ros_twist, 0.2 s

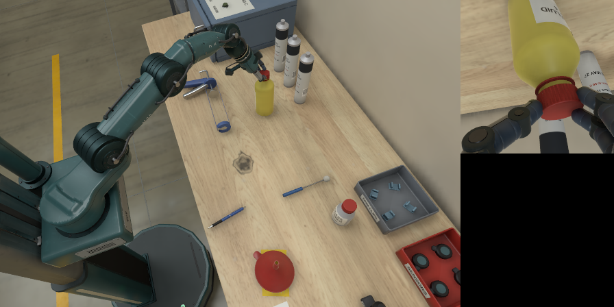R 691 296 1066, 51 -5 -86, 17 98 4, 24, tips 0 -2 120, 10 38 123, -10 35 122. Camera 391 -387 1784, 10 51 -85, 94 -33 -8

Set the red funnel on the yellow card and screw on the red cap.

twist: {linear: {x: 0.004, y: 0.001, z: 0.011}, angular: {x: 0.02, y: -0.02, z: 0.00}}
gripper: {position: 0.025}
thumb: {thumb_x: 0.000, thumb_y: -0.082, thumb_z: 0.049}
index: {index_x: 0.000, index_y: 0.083, index_z: 0.008}
middle: {middle_x: 0.000, middle_y: 0.094, middle_z: 0.011}
